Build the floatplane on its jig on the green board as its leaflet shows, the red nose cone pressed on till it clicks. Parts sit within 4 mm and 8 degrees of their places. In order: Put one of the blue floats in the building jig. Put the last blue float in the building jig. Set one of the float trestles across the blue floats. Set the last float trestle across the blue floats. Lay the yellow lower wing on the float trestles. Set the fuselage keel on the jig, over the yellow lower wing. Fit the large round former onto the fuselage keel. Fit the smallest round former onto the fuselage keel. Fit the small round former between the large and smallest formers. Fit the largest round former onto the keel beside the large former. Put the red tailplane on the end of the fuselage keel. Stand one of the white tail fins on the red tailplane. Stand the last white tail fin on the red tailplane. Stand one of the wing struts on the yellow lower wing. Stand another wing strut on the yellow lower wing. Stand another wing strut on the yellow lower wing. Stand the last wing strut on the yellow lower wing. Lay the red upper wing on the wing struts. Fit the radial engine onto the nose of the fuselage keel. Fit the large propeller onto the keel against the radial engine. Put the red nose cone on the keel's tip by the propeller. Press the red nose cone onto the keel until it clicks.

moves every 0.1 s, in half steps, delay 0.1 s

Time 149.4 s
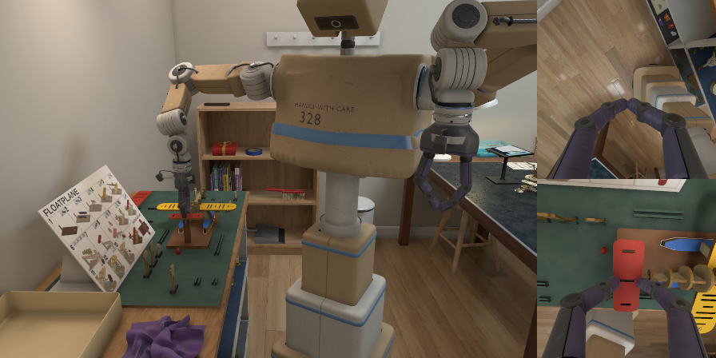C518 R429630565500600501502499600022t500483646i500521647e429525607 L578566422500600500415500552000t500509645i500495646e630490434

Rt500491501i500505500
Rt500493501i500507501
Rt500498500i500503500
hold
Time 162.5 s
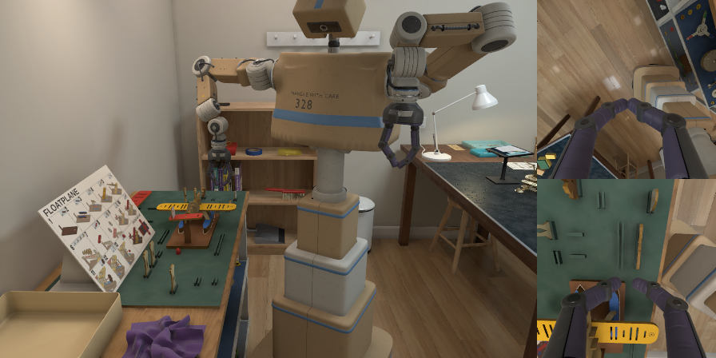C518 R449631649500600500600500498014t500485646i500515646e436522686 L580566493500600500414500551000t500509645i500495646e631489506

B465480500
B472484500
B481488500
B489493500
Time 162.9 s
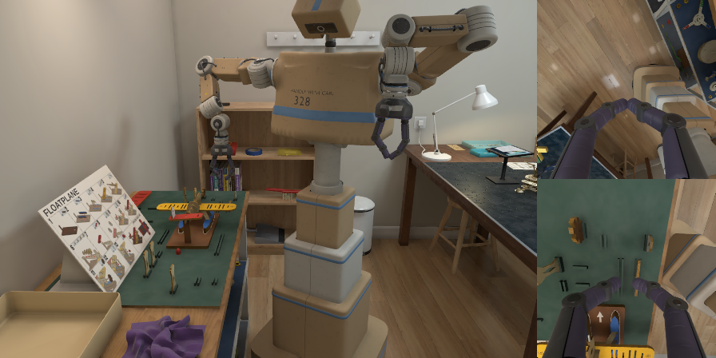C518 R449632667500600500600500498014t500485646i500515646e436522703 L580566511500600500414500551000t500509645i500495646e631490524

hold
hold
R514512504t500497500i500502500 B500500500
R528530512
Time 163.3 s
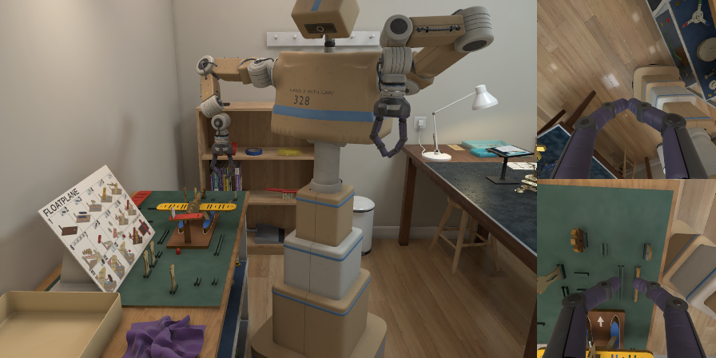C518 R449631670500600500600500498014t500485646i500515646e436522707 L580566514500600500414500551000t500509645i500495646e631490527

R539544520t500498500
R543548523
R539542520
R530530515
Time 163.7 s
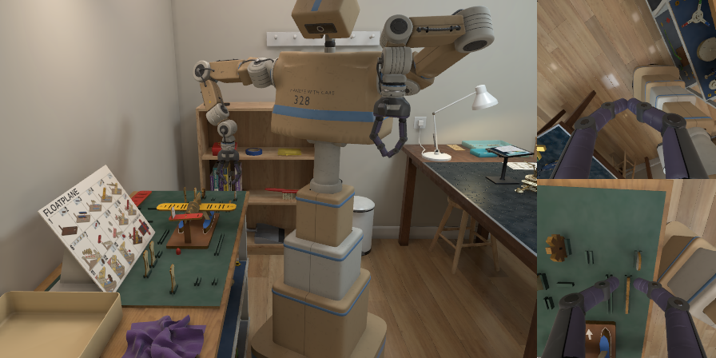C518 R456641673500600500600500498018t500482646i500517646e432527702 L580566515500600500414500552000t500509645i500495646e631489527

R517514507
R508502503
hold
hold
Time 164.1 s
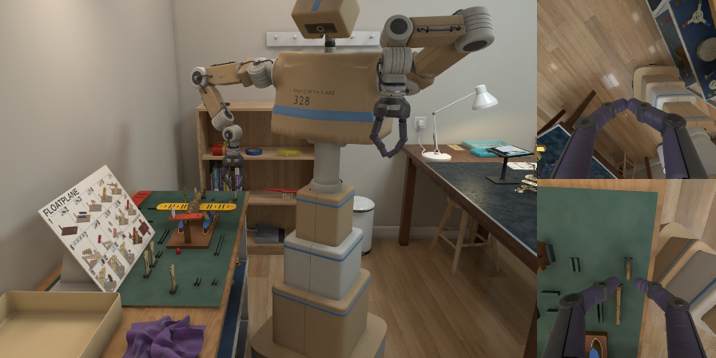C518 R460645675500600500600500498019t500482646i500517646e430531698 L580566514500600500414500551000t500509645i500495646e631489527

R502512502
R504526503
R504530503500500498500
R504526503e498526486
